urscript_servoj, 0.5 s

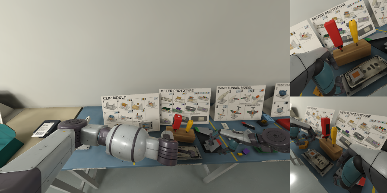R joints 72 100 -96 118 126 -27 -30, 395 -440 90, -16 39 -91, 93 37 0, 34, tips 21 31 153, 30 86 154, 6 86 154. L joints 69 19 -96 127 18 -95 104, 420 -164 70, 0 -17 -99, -100 7 -1, 13, tips 24 -35 133, 26 -81 135, 9 -55 92. Torso joints 553. Base. Camera 136 -4 686, 79 -3 -61, -4 -100 0
servoj([1.2516, 1.7463, -1.6707, 2.0598, 2.1970, -0.4669, -0.5291]) # right
rq_move(181) # right
set_thumb([0.021, 0.031, 0.153]) # right
set_index([0.030, 0.086, 0.154]) # right
set_middle([0.006, 0.086, 0.154]) # right
servoj([1.2118, 0.3293, -1.6706, 2.2147, 0.3156, -1.6605, 1.8068]) # left
rq_move(227) # left
set_thumb([0.024, -0.035, 0.133]) # left
set_index([0.026, -0.081, 0.135]) # left
set_middle([0.009, -0.055, 0.092]) # left
set_torso([0.553])
set_base([0.000, 0.000, 0.0000])

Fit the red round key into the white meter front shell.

servoj([1.2509, 1.7466, -1.6691, 2.0610, 2.1931, -0.4668, -0.5252]) # right
rq_move(182) # right
servoj([1.3023, 0.6656, -1.7328, 2.3313, 0.3223, -1.3321, 1.5739]) # left
rq_move(236) # left
set_thumb([0.024, -0.037, 0.132]) # left
set_index([0.026, -0.079, 0.134]) # left
set_middle([0.009, -0.054, 0.092]) # left
set_base([0.000, 0.000, -0.0001])
